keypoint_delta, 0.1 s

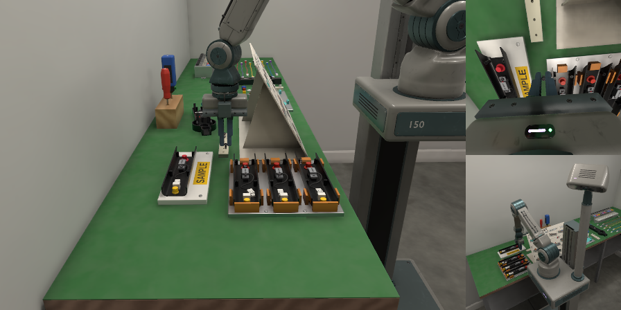R -24 369 930, 0 100 0, 100 0 -1, 8. Base. Camera 446, -1 40 91, 100 1 0

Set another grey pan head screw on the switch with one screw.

R536500470508500500492500500 B500500500
